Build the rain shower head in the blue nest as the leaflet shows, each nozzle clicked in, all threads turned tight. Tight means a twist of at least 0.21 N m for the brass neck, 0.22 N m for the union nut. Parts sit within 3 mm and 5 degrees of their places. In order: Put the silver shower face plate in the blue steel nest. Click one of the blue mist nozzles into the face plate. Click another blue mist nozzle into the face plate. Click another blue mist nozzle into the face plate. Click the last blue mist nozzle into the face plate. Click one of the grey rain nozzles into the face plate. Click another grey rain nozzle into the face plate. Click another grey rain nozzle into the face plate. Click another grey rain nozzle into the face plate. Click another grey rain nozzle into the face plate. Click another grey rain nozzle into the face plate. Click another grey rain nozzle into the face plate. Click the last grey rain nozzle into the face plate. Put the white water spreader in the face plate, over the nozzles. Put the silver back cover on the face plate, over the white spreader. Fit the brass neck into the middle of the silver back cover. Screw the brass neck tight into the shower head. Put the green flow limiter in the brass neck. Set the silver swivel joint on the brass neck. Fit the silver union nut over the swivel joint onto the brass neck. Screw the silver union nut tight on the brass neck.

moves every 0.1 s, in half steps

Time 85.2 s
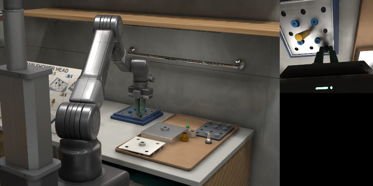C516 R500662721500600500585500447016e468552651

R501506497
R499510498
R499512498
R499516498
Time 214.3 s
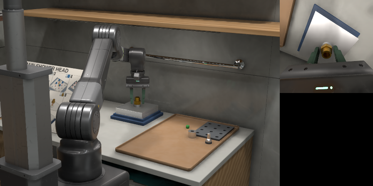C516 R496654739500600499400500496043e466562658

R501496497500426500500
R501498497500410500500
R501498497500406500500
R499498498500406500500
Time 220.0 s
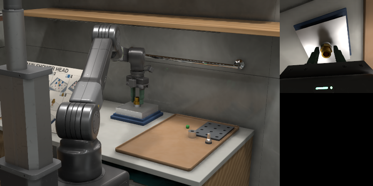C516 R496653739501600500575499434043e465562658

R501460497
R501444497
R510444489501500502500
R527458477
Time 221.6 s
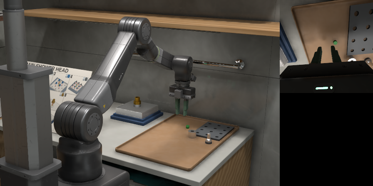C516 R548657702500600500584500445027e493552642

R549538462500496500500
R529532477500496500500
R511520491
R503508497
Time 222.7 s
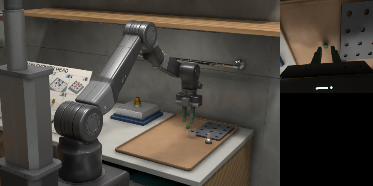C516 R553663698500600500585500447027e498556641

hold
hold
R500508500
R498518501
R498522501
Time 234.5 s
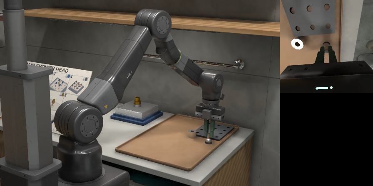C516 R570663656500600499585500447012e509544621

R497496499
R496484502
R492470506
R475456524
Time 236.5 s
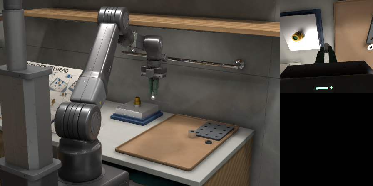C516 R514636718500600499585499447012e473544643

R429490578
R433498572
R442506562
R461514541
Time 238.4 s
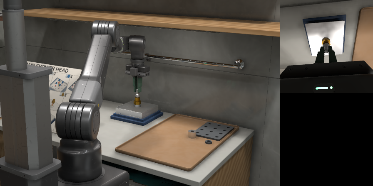C516 R496640739500600499585500447012e465557655

R498508496
R501506497
R501504497
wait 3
R501500497500500500510
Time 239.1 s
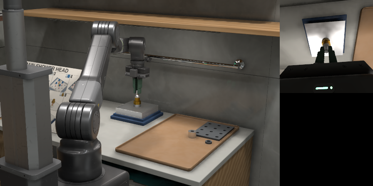C516 R496641739500600499585499447012e465558655

hold
hold
hold
R500494496
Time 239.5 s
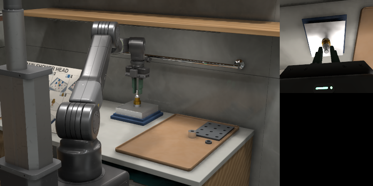C516 R496641739500600499585499447022e465558655

R498482496
R500468496
R506460493
R514458483502500499527
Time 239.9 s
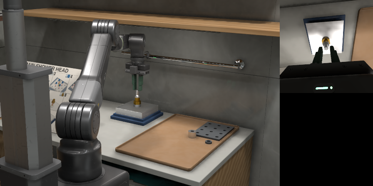C516 R496636739500600499585499447022e465556654

R532470462
R549486442
R564504425498502501500
R569514418
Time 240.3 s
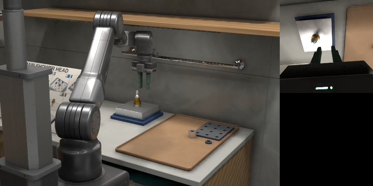C516 R506633728500600500585499447040e469547647

R571520417500504500500
R571522417500506500500
R571526417500506500500
R571528417500506500500
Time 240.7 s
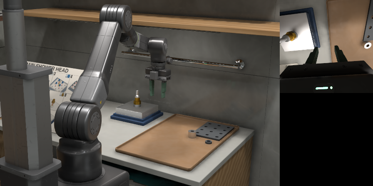C516 R519637713500600500583500444049e477540639

R569528418500506500500
R569530418500506500500
R569532418499506498500
R569534418499506498500
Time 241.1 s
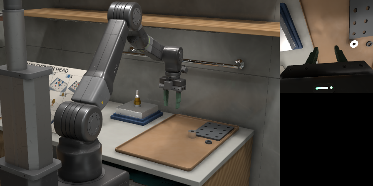C516 R536645693500600500580500440049e486538632

R568536421500506500500
R566538421
R559540429500504500500
R550540439499504498500
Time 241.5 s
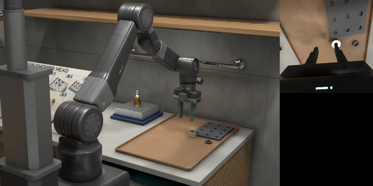C516 R549652679500600500578500438049e495539627

R533536460
R517528478
R507514491
hold
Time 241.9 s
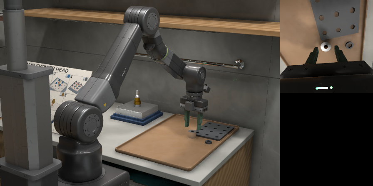C516 R556660671500600500577500437049e500541627

R497498499
hold
hold
hold
R498498501
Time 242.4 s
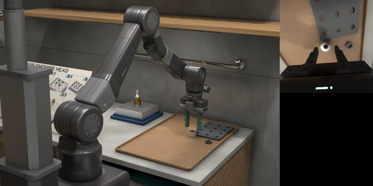C516 R555660671500600500577500437049e499541627

R496498502
hold
hold
hold
R499508498
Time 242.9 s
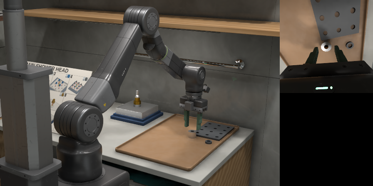C516 R555660672500600500577500437049e499541627

R497518499
R498524501
R498524501
R499522498
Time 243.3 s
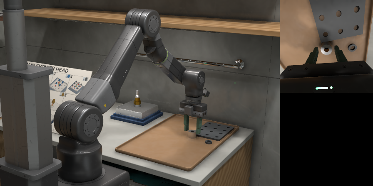C516 R555665672500600500577500437049e501544629

R499520498
R499518498
R497514499
R497508499
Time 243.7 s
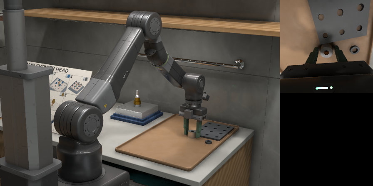C516 R555669672500600500577500437049e502546630

hold
hold
R499496498500500500460
R499496498500500500460
R500498500500500500460
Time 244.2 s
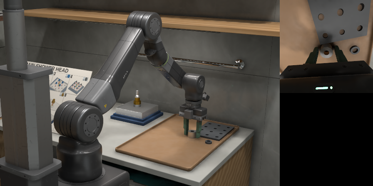C516 R555669672500600500577500437049e502546630

hold
R497500499500500500466
hold
R497498499
R497486499
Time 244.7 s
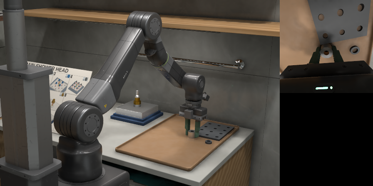C516 R555669672500600499577500437035e502546631

R494472502
R483456516
R469448533
R454444550
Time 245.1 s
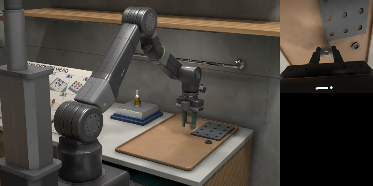C516 R551659677500600500577499437035e497542629

R443448564500498500500
R439450570500496500500
R436454569500494500500
R435458571501492502500
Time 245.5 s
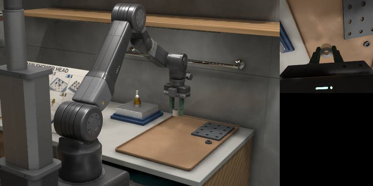C516 R537649692500600499579499439035e488539633

R435460571501490502500
R435462571500490500500
R435462571500488500500
R433464572501486502500
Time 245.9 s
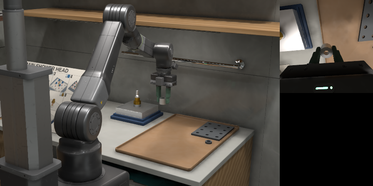C516 R523641708500600499584499446035e480540638

R433466572503486501500
R435468571502488499500
R435468571500488500500
R434472574500488500500
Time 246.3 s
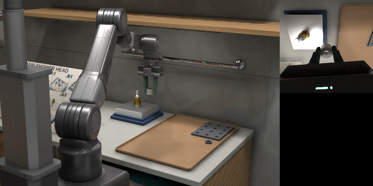C516 R509635724500600499589499455035e472545644

R434476574501490502500
R439486565501492502500
R448496555500494500500
R466506537502494499500
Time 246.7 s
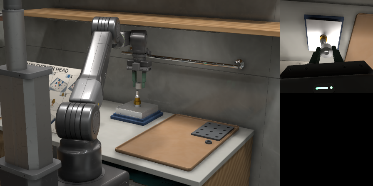C516 R497633738500600499592499460035e466553652

R482514519
R493510505
hold
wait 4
R503496497
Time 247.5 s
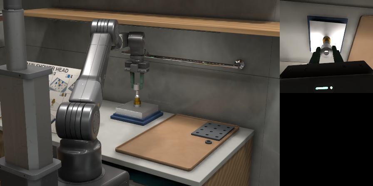C516 R495635740500600500592500461035e465556654

R505496496
hold
hold
hold
R499508498
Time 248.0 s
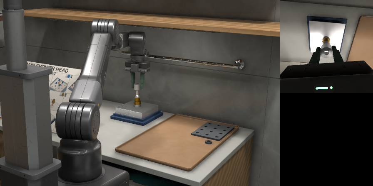C516 R496635739500600500592500461035e465555654

R501518497
R501526497
R500528496
R500522496
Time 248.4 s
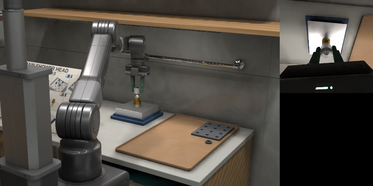C516 R496640739500600500592500461035e465557655

R501516497
R501514497
R499514498
R499512498
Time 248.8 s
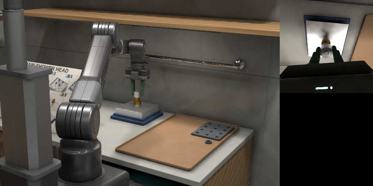C516 R496644739500600500592500461035e465558656

R501510497
R501512497
R501512497500506500500
R500508496500542500500
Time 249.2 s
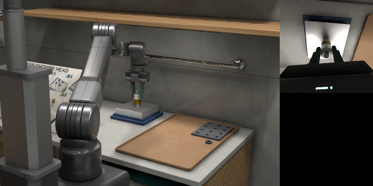C516 R496647740500600500591500459035e465559656

R500502496500582500500
R500502496500602500500
R500502496500606500500
R500502496500606500500
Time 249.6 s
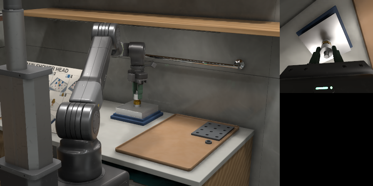C516 R496647739500600500546499411035e465559656

R500502496500604500500
R500502496500604500500
R500502496500606500500
R501502497500606500500
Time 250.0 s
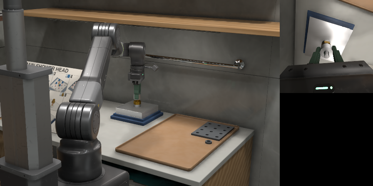C516 R496647739500600500470500404035e466560656

R501502497500606500500
R501502497502606499500
R499502498502606499500
R499502498500606500500
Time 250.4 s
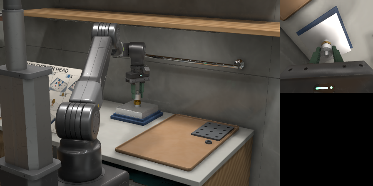C516 R496647739500600500417500445035e466559656

R499502498500598500500
R501500497500562500500
hold
hold
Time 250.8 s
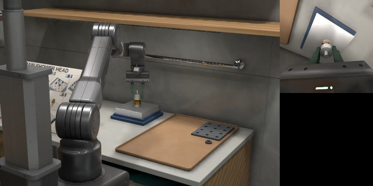C516 R496647739500600500400500498035e466559656

R501500497500502500500
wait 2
R501502497500500500510
R501502497500500500507
hold
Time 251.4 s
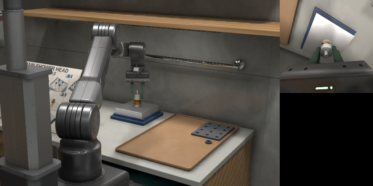C516 R496647739500600500400500498035e466559656

hold
hold
hold
R498496496500492500500
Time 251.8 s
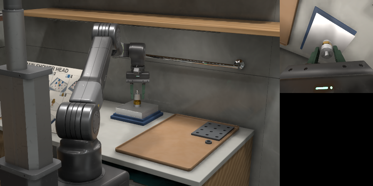C516 R496648739500600500400500498042e466560656

R499496498500454500500
R499496498502414499500
R501498497502394499500
R501496497500390500500
